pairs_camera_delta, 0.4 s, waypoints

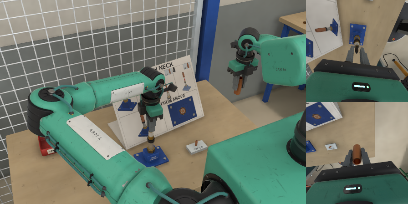R 353 -66 1222, 0 79 62, 91 -26 33, 26. L -8 89 1106, -1 78 62, 37 58 -73, 19. Base. Camera 938, 0 -79 -62

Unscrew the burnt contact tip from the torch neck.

R: position x=+0 y=+0 z=+1 rotation rx=+0.0 ry=+0.1 rz=-0.1 grip=-25 | L: position x=+0 y=+1 z=+2 rotation rx=-0.4 ry=+38.9 rz=+30.5 | base forward=+0 left=+0 turn_left=+0.0
